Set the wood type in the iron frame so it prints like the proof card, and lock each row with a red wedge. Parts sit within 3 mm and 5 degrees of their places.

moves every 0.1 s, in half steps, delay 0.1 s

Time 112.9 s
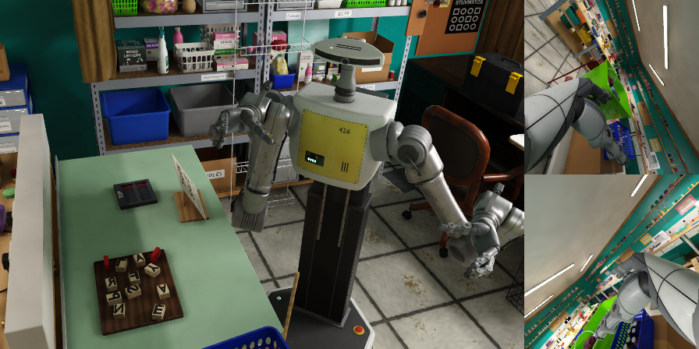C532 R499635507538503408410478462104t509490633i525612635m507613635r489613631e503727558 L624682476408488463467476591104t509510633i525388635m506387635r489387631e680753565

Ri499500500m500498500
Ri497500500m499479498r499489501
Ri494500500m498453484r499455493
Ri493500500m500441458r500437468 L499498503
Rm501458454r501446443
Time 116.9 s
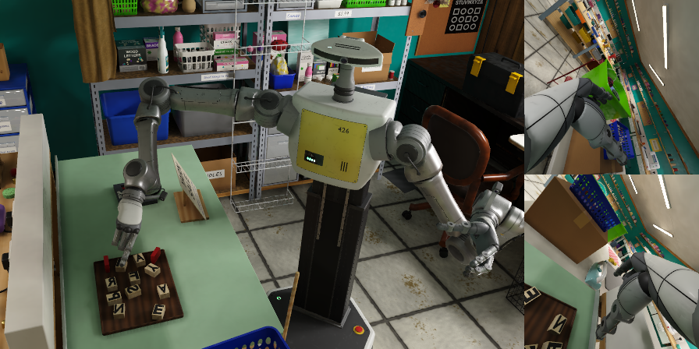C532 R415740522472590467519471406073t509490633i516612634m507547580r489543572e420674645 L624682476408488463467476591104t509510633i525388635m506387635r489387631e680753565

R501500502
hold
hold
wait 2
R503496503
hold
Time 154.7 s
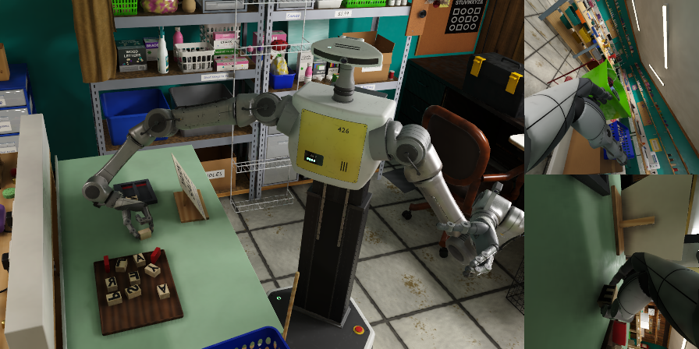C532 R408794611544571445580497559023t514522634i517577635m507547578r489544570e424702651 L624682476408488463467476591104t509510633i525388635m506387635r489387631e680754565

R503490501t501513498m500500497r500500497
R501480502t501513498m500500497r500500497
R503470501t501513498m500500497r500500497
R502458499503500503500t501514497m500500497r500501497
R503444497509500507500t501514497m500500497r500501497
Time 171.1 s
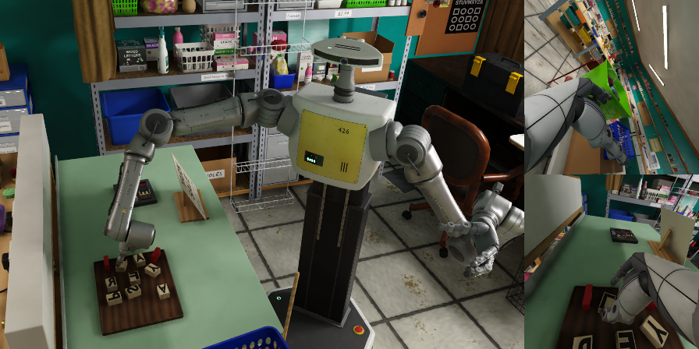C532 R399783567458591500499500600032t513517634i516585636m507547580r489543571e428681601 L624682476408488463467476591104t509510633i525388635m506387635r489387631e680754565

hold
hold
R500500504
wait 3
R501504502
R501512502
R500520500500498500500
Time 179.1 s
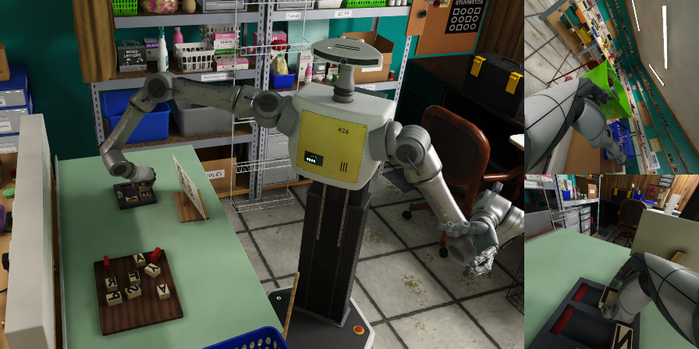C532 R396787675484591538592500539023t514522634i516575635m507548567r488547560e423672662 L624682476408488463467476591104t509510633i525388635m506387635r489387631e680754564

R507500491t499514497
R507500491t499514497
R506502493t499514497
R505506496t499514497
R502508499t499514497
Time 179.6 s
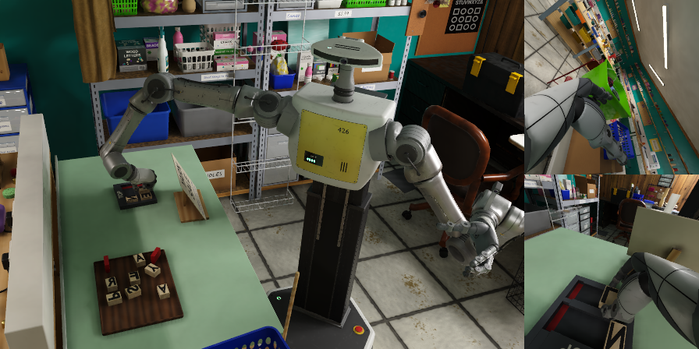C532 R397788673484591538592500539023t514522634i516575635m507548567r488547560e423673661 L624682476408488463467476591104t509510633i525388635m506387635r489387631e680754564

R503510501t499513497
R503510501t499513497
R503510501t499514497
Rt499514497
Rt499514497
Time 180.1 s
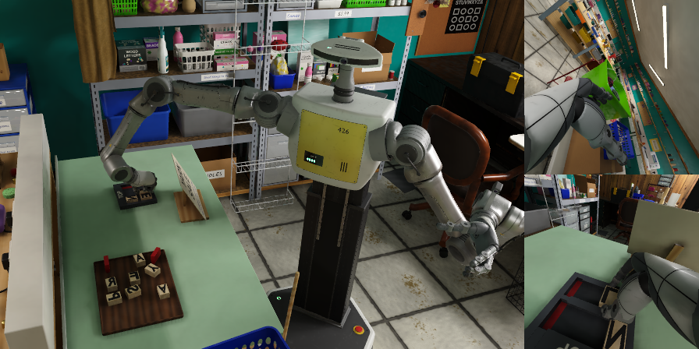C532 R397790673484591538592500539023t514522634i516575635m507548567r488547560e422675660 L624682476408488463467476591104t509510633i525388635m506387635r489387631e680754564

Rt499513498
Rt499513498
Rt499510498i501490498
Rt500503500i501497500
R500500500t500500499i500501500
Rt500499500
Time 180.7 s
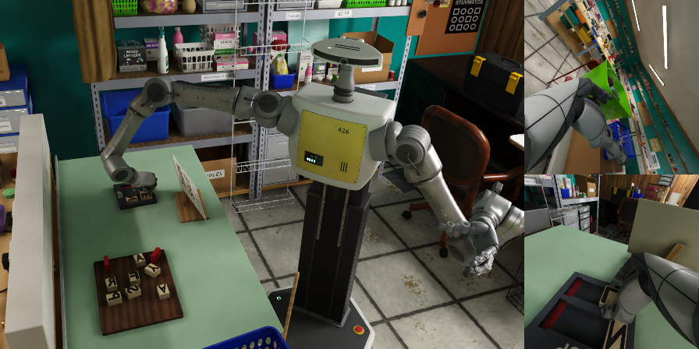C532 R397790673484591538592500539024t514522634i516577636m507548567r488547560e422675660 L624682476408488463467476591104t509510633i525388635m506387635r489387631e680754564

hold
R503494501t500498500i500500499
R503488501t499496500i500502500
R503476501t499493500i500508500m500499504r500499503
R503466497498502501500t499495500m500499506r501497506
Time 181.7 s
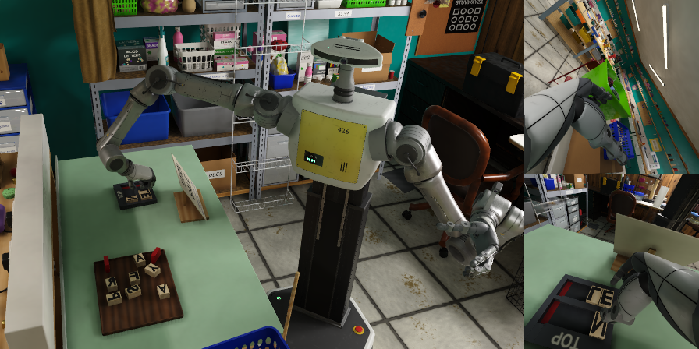C532 R397778659483594529596510525033t513517634i516585635m507547579r489543570e425665665 L624682476408488463467476591104t509510633i525388635m506387635r489387631e680754564

R506480389459532522500m500500501
R505486387457532522500r500500501
R504490385457532522500m500500501
R505494381459532522500
R504496379458532518500
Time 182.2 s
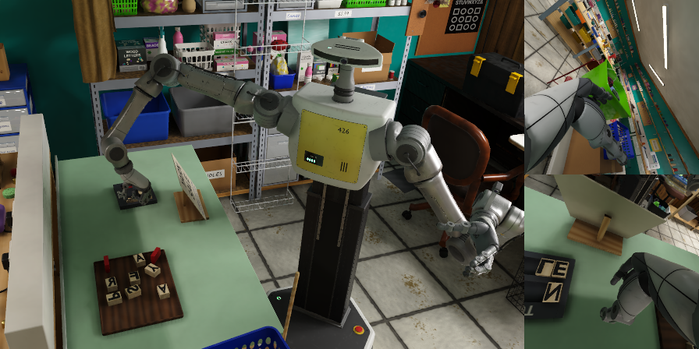C532 R397775628469595503594532490032t513517634i516585635m507547580r489543571e427660670 L624682476408488463467476591104t509510633i525388635m506387635r489387631e680754564

R503498375460534513500
R503500375464534507500e489512476
R501502371470536499500e483520461
R500504370473536491500
R500506370479538484500
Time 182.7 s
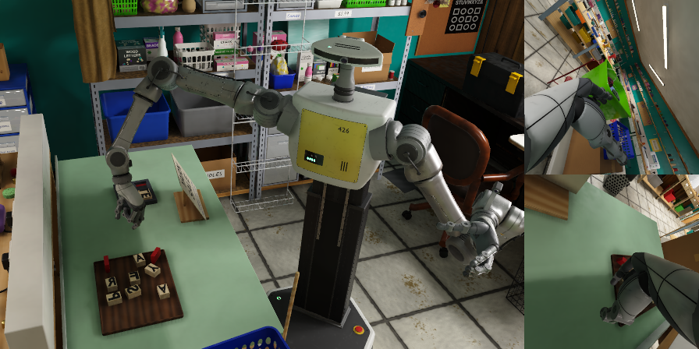C532 R396775598463592489585528456032t513517634i516585635m507547580r489543571e425662666 L624682476408488463467476591104t509510633i525388635m506387635r489387631e680753564

R499506370483538478500
R497506371488540473500
R496510375493542469500
R498512381498542467500
R497514390503540469500
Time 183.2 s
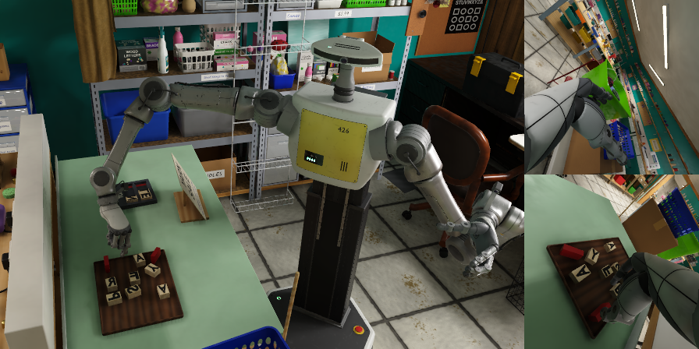C532 R396778563485598490566503425032t513517634i516585635m507547580r489543571e420677644 L624682476408488463467476591104t509510633i525388635m506387635r489387631e680753565

R497516407507536474500e501540406
R499518423508532480500
R500518449506526487500
R501516470504520492500
R501510487501512497500
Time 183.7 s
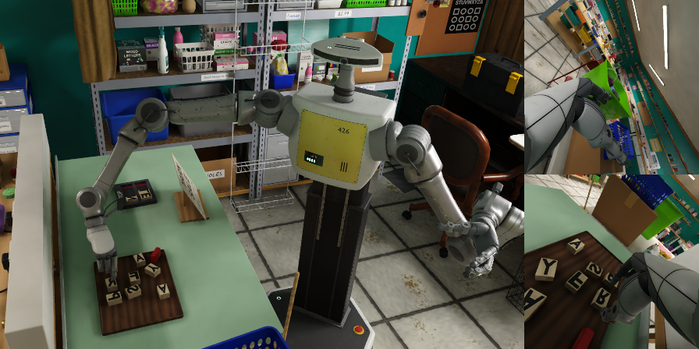C532 R396782545501600498544498410032t513517634i516585635m507547580r489543571e421684627 L624682476408488463467476591104t509510633i525388635m506387635r489387631e680754565

R500506496500506500500
R500502500501504502500
hold
R503498501500500500500
hold
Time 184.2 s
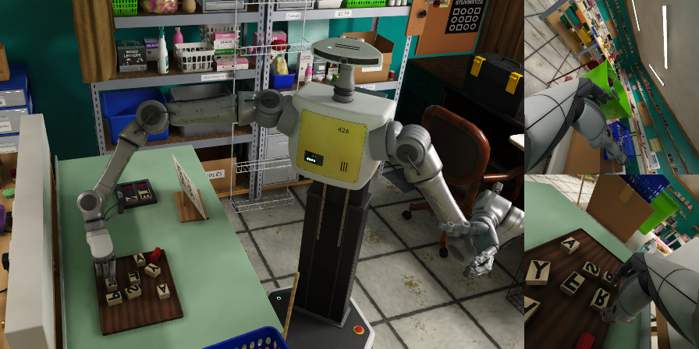C532 R396783545500600499541499409032t513517634i516585635m507547580r489543571e421685626 L624682476408488463467476591104t509510633i525388635m506387635r489387631e680754565

hold
R503504501
R503512501500498500500
R503520501
R503524501
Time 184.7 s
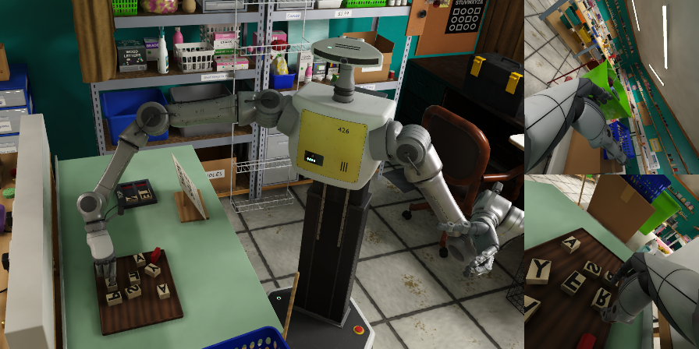C532 R396785545501600499542498409032t513517634i516585635m507547580r489543571e421686626 L624682476408488463467476591104t509510633i525388635m506387635r489387631e680754565

R503524501
R501522502
R503516503
R501506502
R501500502
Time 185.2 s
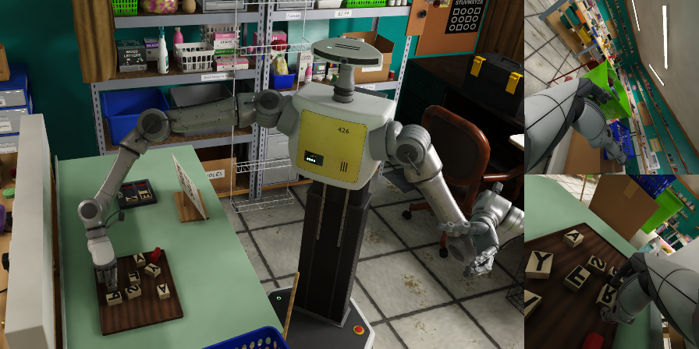C532 R396791545501600499542498409032t513517634i516585635m507547580r489543571e422691624 L624682476408488463467476591104t509510633i525388635m506387635r489387631e680754565

hold
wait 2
Rt500502500i500496500
Rt500504500i500495500
Ri500495500
Rt500503501i500495500
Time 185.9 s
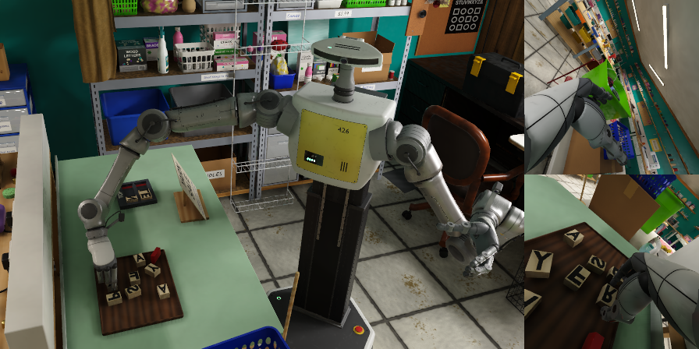C532 R396791545501600499542498409028t514520634i516581635m507547580r489543571e422691624 L624682476408488463467476591104t509510633i525388635m506387635r489387631e680754565

Rt500503501i500495500
Rt500503500i500495500
Rt501505500i500498500
Rt500505499i500495499m500500499
Rt500509498i501491498m500500497r500500497
Rt501513497i502486497m500500496
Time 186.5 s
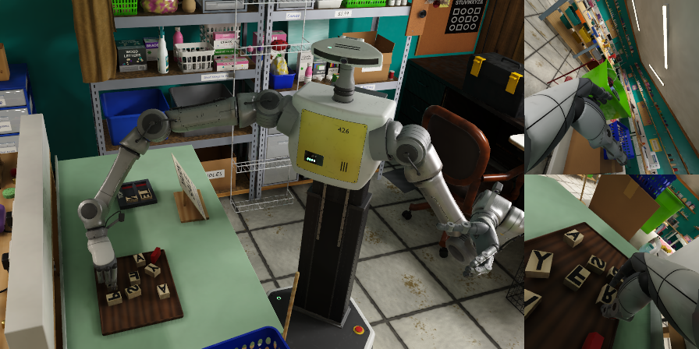C532 R396791545501600499542498409023t514523634i516577636m507547580r489543571e422691624 L624682476408488463467476591104t509510633i525388635m506387635r489387631e680754565

R503496501t501513497r500500497
R503490501t501513497i502486497m500500497r500500497
R501482502t500513498m500500497r500500497
R501470502t500513498m500500497r500500497
R500458506498498501500t501513498m500500497r500501497
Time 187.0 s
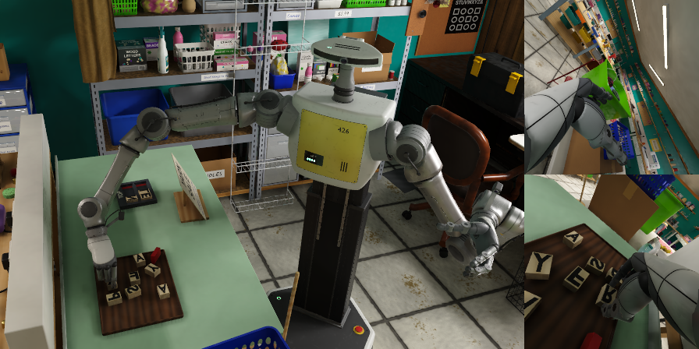C532 R396789545501600499542498409022t514523634i517576635m507547574r489544566e422690625 L624682476408488463467476591104t509510633i525388635m506387635r489387631e680754565

R502446516t501513497i501487497m500500497r500501497
R498442539496490506500t501513497m500500497r500501497
R496448570493476515500t501513497m500500497r500501497
R494460598491466522500t501513498m500501497
R493472614491462527500t501513498r500501498
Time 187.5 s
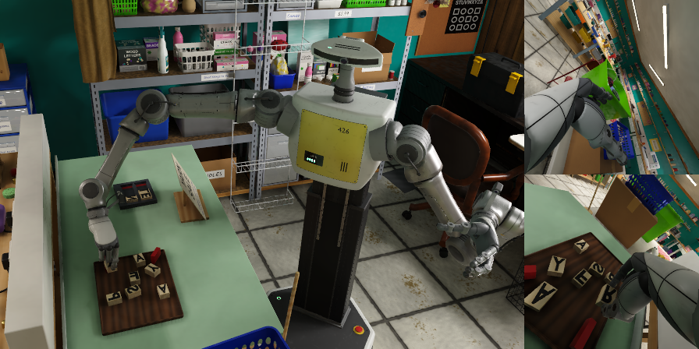C532 R395775557491599493555499417022t514523634i516576635m507548569r489545561e420677640 L624682476408488463467476591104t509510633i525388635m506387635r489387631e680754565

R492482621494462530500t501513498r500501499
R490488623499464530500t501513497
R492492622505464530500t501513497r500501500
R491496625510464528500t501513497
R489496626515466524500t501513498
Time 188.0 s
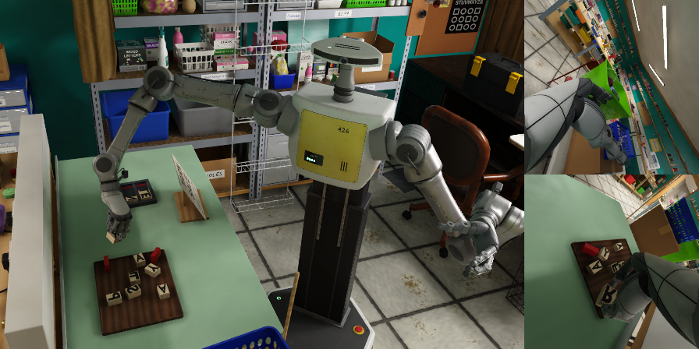C532 R391772588468594486577517438023t514523634i516576635m507548568r489547560e424666662 L624682476408488463467476591104t509510633i525388635m506387635r489387631e680754565

R487500626520466520500t501513498
R487502625523466515500t501513498
R487504626527466509500t501513497
R486504627529466502500t501513497
R485506625528466496500t501513497
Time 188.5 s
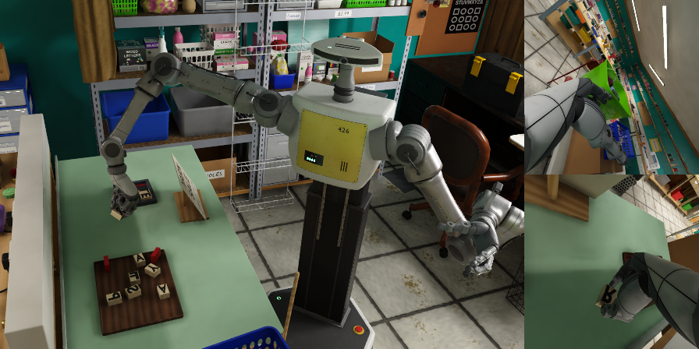C532 R388773620460591493588536469023t514523634i516576635m507548568r489547560e428659672 L624682476408488463467476591104t509510633i525388635m506387635r489387631e680754564

R484508623528466490500t501513498
R484510623526464484500t501513498
R483510620524462478500t501513498e489522483
R481512616520462473500t501513497e486530473
R482514607515464471500t501513497
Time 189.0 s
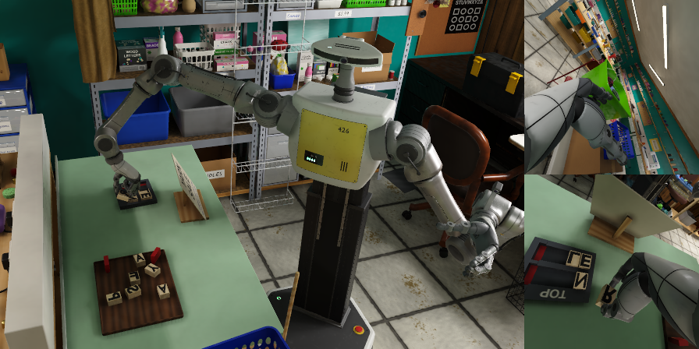C532 R384775648473596500596527503023t514523634i516576635m507548568r489547560e427661672 L624682476408488463467476591104t509510633i525388635m506387635r489387631e680754564

R483518598510464469500t501513497
R487522584506466470500t501513498
R491522567504470475500t501513498
R495522549502476482500t501513498
R497520531500482489500t501513497
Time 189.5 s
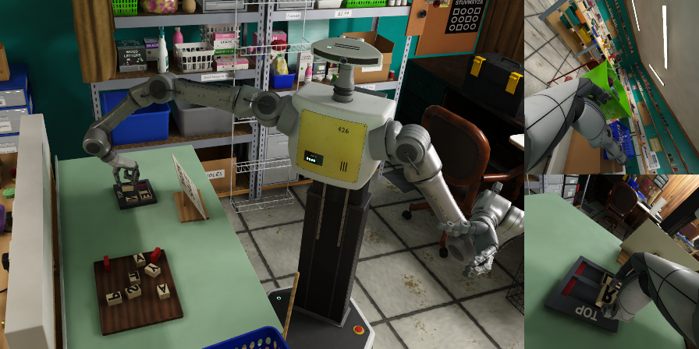C532 R381780669498600501595502532023t514523634i516576635m507548568r489547560e424674666 L624682476408488463467476591104t509510633i525388635m506387635r489387631e680754564

R498514518500488494500t501513497
R501508508t501513497
R501504504500496500500t501513498
R503500501501498502500t501513498
Rt501513498
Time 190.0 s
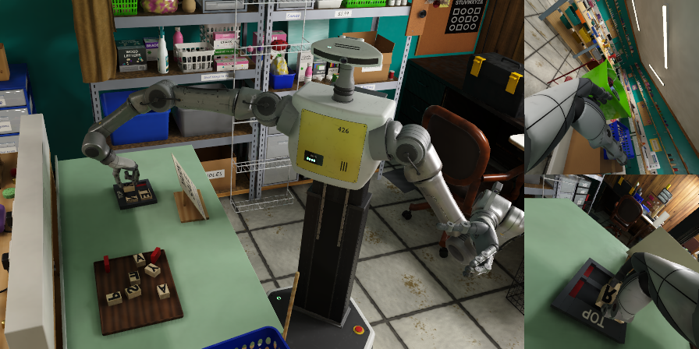C532 R381784673502600500592498540023t514523634i516576635m507548568r489547560e423681664 L624682476408488463467476591104t509510633i525388635m506387635r489387631e680754564

Rt501513497
Rt501513497
R501500502t501513497
R501504502t501513498
R503508501t501513498
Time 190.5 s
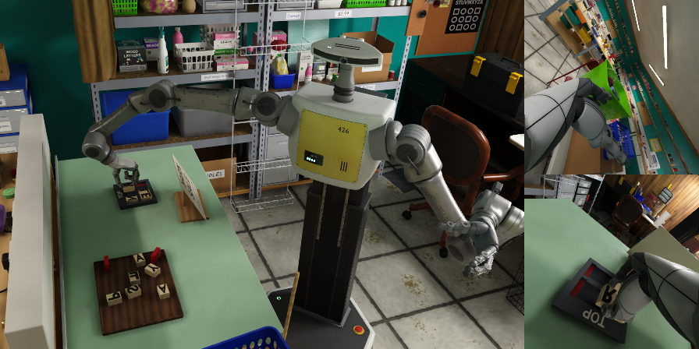C532 R381784673501600501592498539023t514523634i516576635m507548568r489547560e423681664 L624682476408488463467476591104t509510633i525388635m506387635r489387631e680754564

R503508501502502499500t501513498
R503508501t501513498
R503510501t501513497
R503510501t501513497
R503508501t501513497
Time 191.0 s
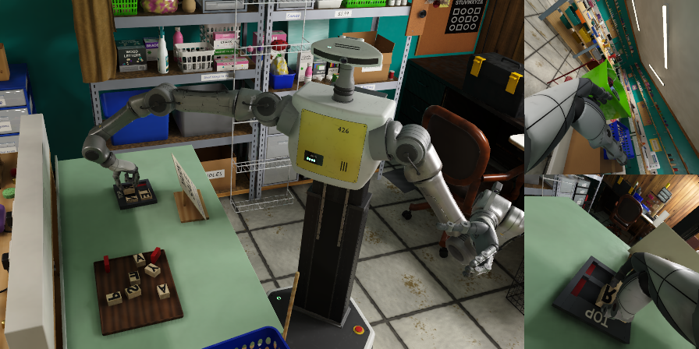C532 R381787673502600501592498539023t514523634i516576635m507548568r489547560e423685663 L624682476408488463467476591104t509510633i525388635m506387635r489387631e680754564

R503508501t500513498
R503508501t500513498
R503510501t500513498
R502510499t500513497
R502506499t500513497
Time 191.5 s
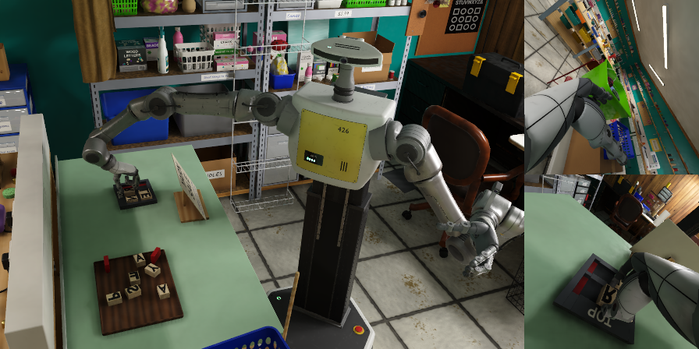C532 R381790673502600501592498539023t514523634i516576635m507548568r489547560e423688662 L624682476408488463467476591104t509510633i525388635m506387635r489387631e680754564

R503500501t500513497
Rt500513498
Rt500513498
Rt500513498
R503500501t500507499i501493499
Rt500500499i500499500
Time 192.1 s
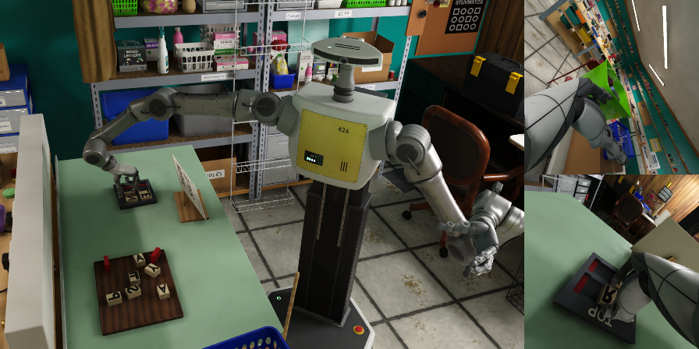C532 R381791673502600501592498539023t514523634i516576635m507548568r489547560e423688662 L624682476408488463467476591104t509510633i525388635m506387635r489387631e680754564

Rt500499500i500501500
Rt500499500
R501496502t500499500i500501500
R501492502t500498500
R502482499t499495500i500505500m500500501
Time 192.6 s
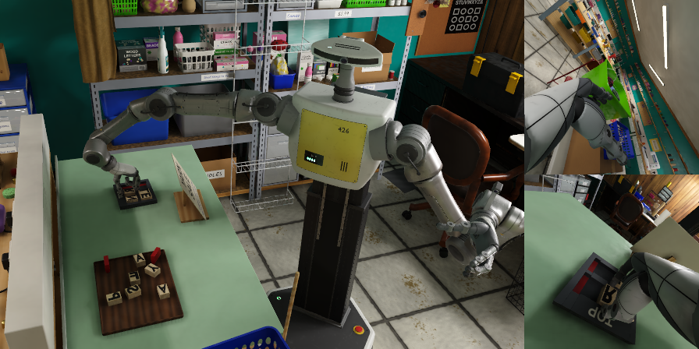C532 R381790673502600501592498539026t514521634i516579636m507548568r489547560e423688662 L624682476408488463467476591104t509510633i525388635m506387635r489387631e680754564

R504470499t499495500i500506500m500499506r500498505
R508460488501496502500t499497500r500497507
R517454472501492504500m500500507r500498508
R527454447503484509500m500500506r500499506
R537460427506474517500m500500505
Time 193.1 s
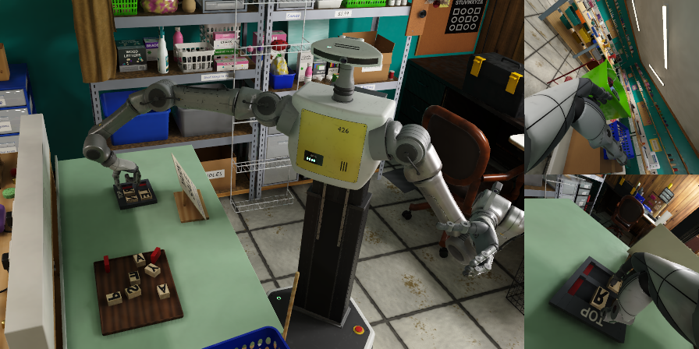C532 R382783670500600502591499541033t513517634i516584636m507547574r489544567e423679664 L624682476408488463467476591104t509510633i525388635m506387635r489387631e680754564

R547470408507468523500r500500502
R551476398506466528500m500500502r500500501
R555482390503466526500
R554488388502466523500
R555492385499464520500e491490459
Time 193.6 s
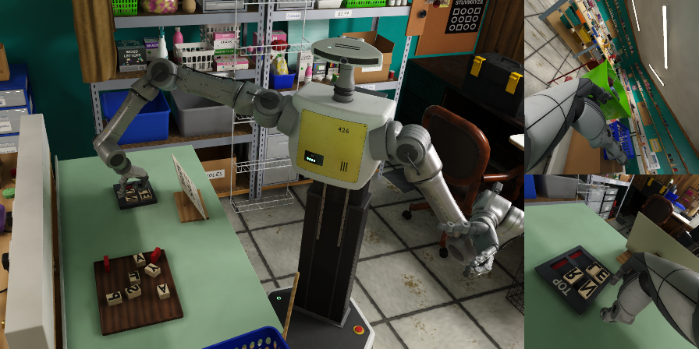C532 R392776647478598504575514564033t513517634i516584636m507547580r489544571e425662665 L624682476408488463467476591104t509510633i525388635m506387635r489387631e680754564

R557494385498464518500
R557494383499464513500
R557498383498464507500
R555498384497464503500
R553500384499462503500
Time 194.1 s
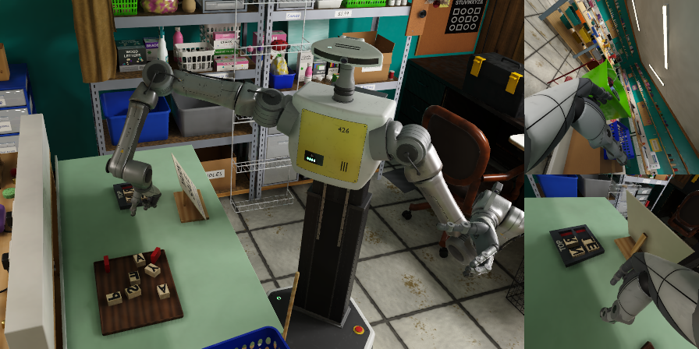C532 R407775613465593492545524586033t513517634i516584636m507547580r489544571e421663648 L624682476408488463467476591104t509510633i525388635m506387635r489387631e680754565

R552502382501462502500e495514400
R554502382502464499500
R552502382506464500500
R552504382509462501500
R552506382512462504500
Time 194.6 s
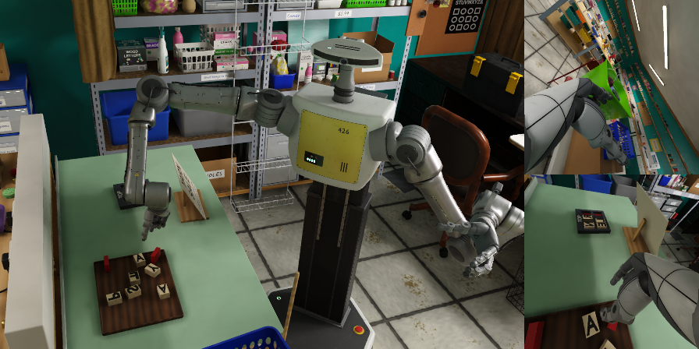C532 R420776582468593484514522597033t513517634i516584636m507547580r489544571e422668620 L624682476408488463467476591104t509510633i525388635m506387635r489387631e680754564

R552508382513464506500
R553510384514464510500
R551514391516462513500
R545514404514464516500e565526376
R538516420513468517500e566524396
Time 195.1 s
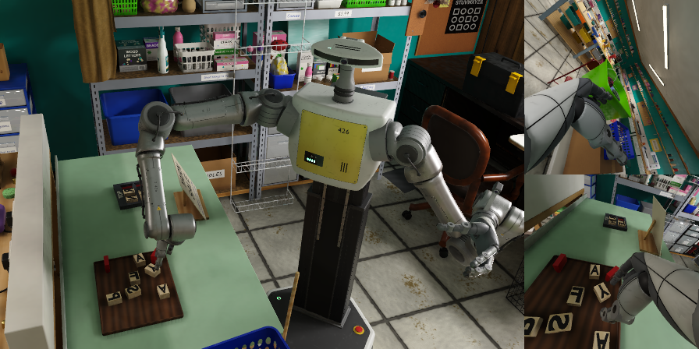C532 R432778554468593485484510598033t513517634i516584636m507547580r489544571e431674593 L624682476408488463467476591104t509510633i525388635m506387635r489387631e680754564

R529516440507474514500
R519516461503478509500
R508514482502486506500
R502508495501492502500
R500504500498496501500
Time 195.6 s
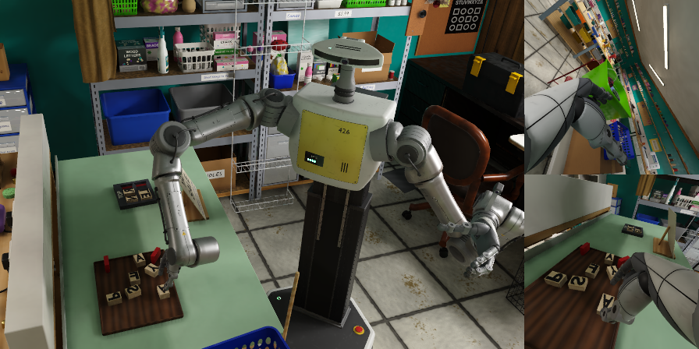C532 R439783540461591485462499592033t513517634i516584636m507547580r489544571e443680576 L624682476408488463467476591104t509510633i525388635m506387635r489387631e680754564

hold
hold
hold
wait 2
R497500503
hold
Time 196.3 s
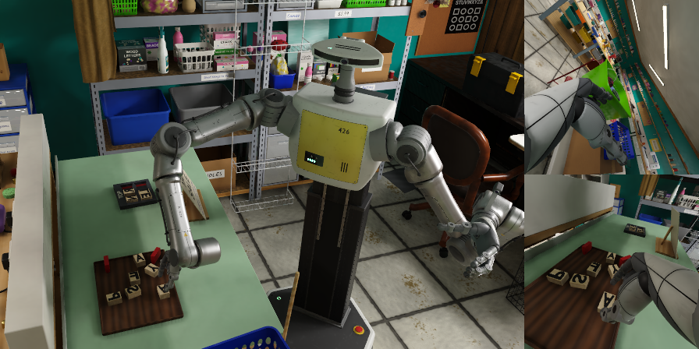C532 R439783539461591483460500592033t513517634i516584636m507547580r489544571e443680576 L624682476408488463467476591104t509510633i525388635m506387635r489387631e680754564

hold
hold
R499506503
R499512503
R499520503
R499524503
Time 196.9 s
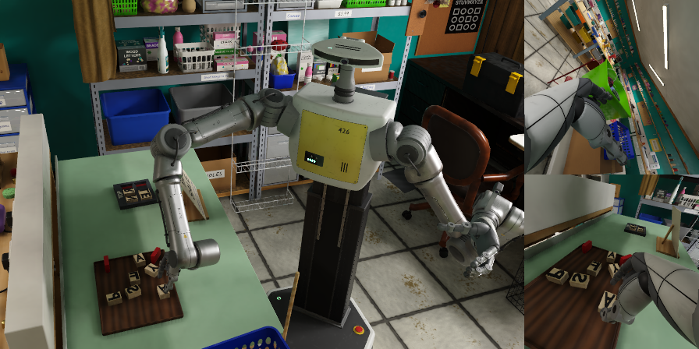C532 R438785539461591483461500592033t513517634i516584636m507547580r489544571e443681576 L624682476408488463467476591104t509510633i525388635m506387635r489387631e680754564

R499526503
R499522503
R499516503500500500500
R500510504
hold
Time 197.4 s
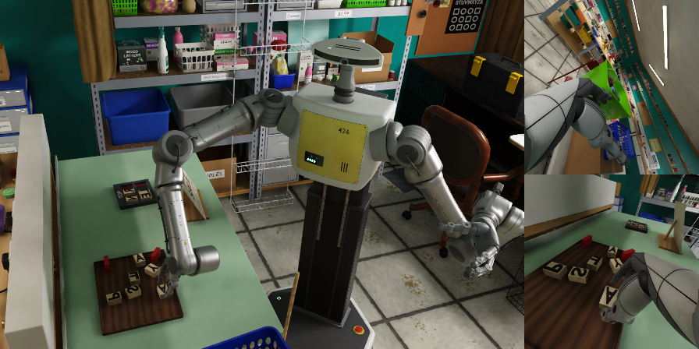C532 R438791539461591484461500592033t513517634i516584636m507547580r489544571e444685575 L624682476408488463467476591104t509510633i525388635m506387635r489387631e680754564

hold
hold
Rt500503500i500496500
Rt501504500i500495500
Ri500495500
Rt501503500i500495500
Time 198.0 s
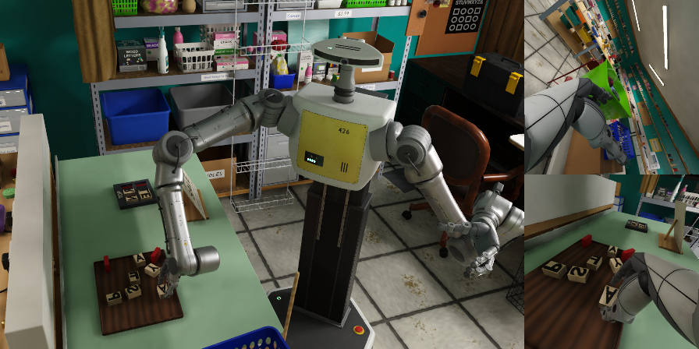C532 R438791540461591484461500592028t513520634i516581636m507547580r489544571e444686575 L624682476408488463467476591104t509510633i525388635m506387635r489387631e680754564

Rt501503500i500495500
Ri500494500
Rt500499500i500498500
Rt500505500i500495499m500500499
Rt500510499i501490498m500500496r500500497
Rt501514498i502488497
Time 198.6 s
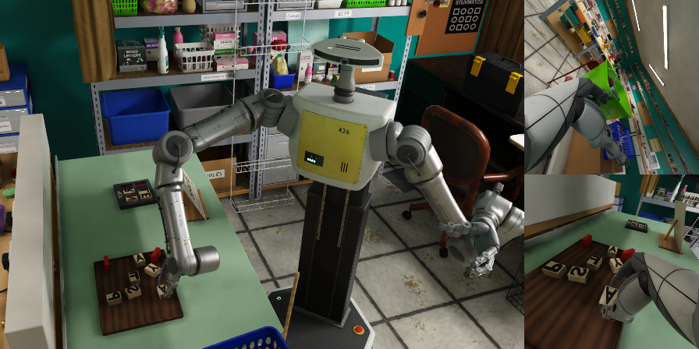C532 R438791540461591484461500592024t514522634i516576636m507547579r489544570e444686575 L624682476408488463467476591104t509510633i525388635m506387635r489387631e680754564

R501496502t501513497m500500497r500500497
R501492502t501515497i501486497m500500497r500500497
R501482502t501514497m500500497r500500497
R499472503t501514498i501486497m500500497r500500497
R494458507t501514498m500500497r500501497
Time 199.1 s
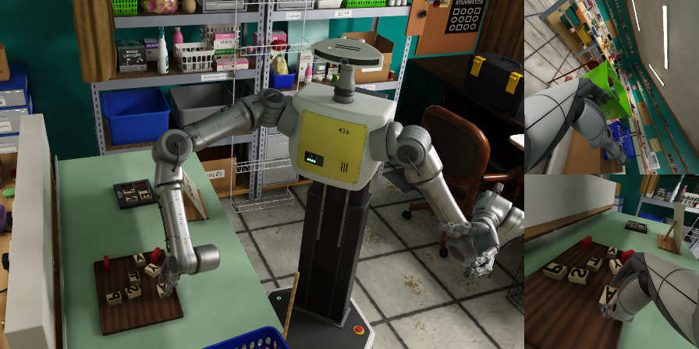C532 R438788539461591483460500592023t514523634i516575635m507547573r489544565e444683575 L624682476408488463467476591104t509510633i525388635m506387635r489387631e680754564

R487446516500502500500t501514498m500500497r500501497
R473444536499510498500t501514497m500500497r500501497
R452452561497522497500t501514497m500500497
R435462584496530495500t501514497m500501497r500501498
R428474599494534496500t501513498
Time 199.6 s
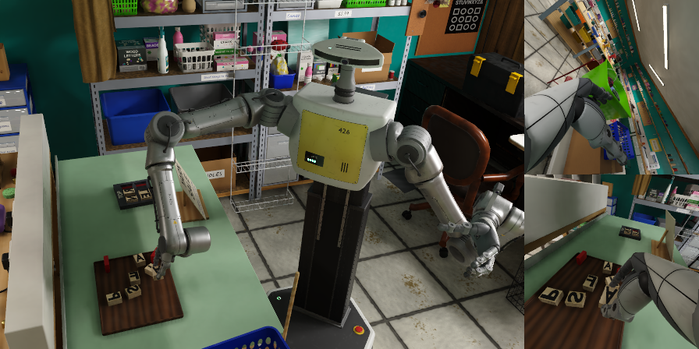C532 R431777548461591486470502595023t514523634i516576636m507547569r489545561e437675583 L624682476408488463467476591104t509510633i525388635m506387635r489387631e680754565

R427482606494534496500t501513498m500501499r500502499
R431486611493534494500t501514498
R435488612492532495500t501514497
R438492613492532496500t501514497e471478600
R440496614495532498500t501514497
